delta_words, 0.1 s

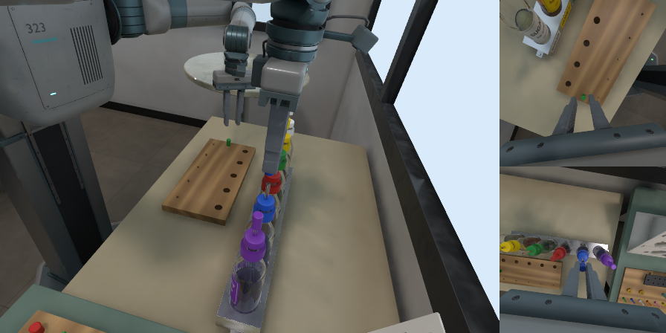R 60 251 366, 0 100 0, -24 0 -97, 15. L -20 427 844, 0 100 -1, -94 0 -35, 29. Base. Camera 559, 6 59 81, 100 -9 0

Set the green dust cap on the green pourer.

R down 1 tipaway 0 close 15 L left 10 down 35 away 23 cw 4 B500500500
